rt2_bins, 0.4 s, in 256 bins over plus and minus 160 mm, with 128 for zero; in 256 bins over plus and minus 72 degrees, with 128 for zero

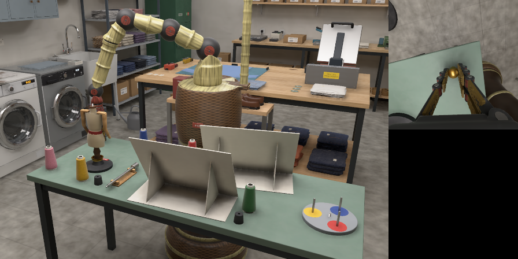R 270 -564 26, 0 1 -100, -96 29 1, 26. Base. Camera 1934 560 805, -89 -30 -35, -32 95 1

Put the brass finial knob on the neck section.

0 128 127 137 128 128 128 225 128 128 128
